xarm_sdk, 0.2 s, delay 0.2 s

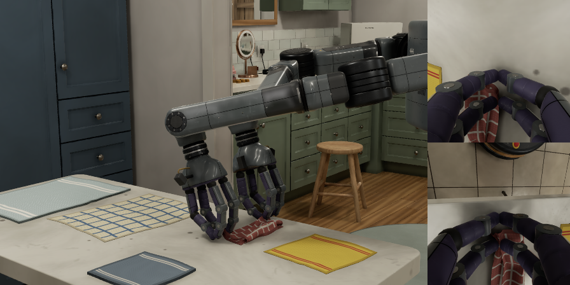R 589 175 767, -23 22 -95, -69 65 32, 0, tips 22 -6 178, 22 8 178, -22 10 177, -22 -9 177. L 723 292 764, -26 25 -93, 68 -64 -36, 0, tips 22 6 177, 22 -8 178, -22 -11 177, -22 9 177. Camera 859 1750 1256, -8 -98 -19, -100 9 -1
right.set_servo_cartesian([588.9, 174.8, 766.5, 161.3, 0.1, -133.3])
right.set_gripper_position(0)
right.move_thumb(22.2, -5.8, 177.5)
right.move_index(22.1, 8.5, 177.7)
right.move_middle(-22.1, 9.8, 177.2)
right.move_ring(-22.1, -9.4, 176.9)
left.set_servo_cartesian([723.0, 292.4, 764.2, -158.7, -0.4, 46.8])
left.set_gripper_position(0)
left.move_thumb(22.1, 5.9, 177.4)
left.move_index(22.1, -8.4, 177.8)
left.move_middle(-22.1, -10.6, 176.6)
left.move_ring(-22.1, 8.7, 176.8)

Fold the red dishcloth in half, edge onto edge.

right.set_servo_cartesian([567.4, 199.4, 799.1, 171.3, 0.1, -133.2])
right.move_thumb(22.2, 2.5, 174.1)
right.move_index(22.1, -3.3, 173.0)
right.move_middle(-22.1, -0.4, 172.7)
right.move_ring(-22.1, 0.1, 172.7)
left.set_servo_cartesian([710.4, 305.6, 782.3, -165.9, 0.0, 46.8])
left.move_thumb(22.1, -2.6, 173.7)
left.move_index(22.1, 3.4, 173.1)
left.move_middle(-22.1, -2.2, 173.4)
left.move_ring(-22.1, -0.5, 172.8)
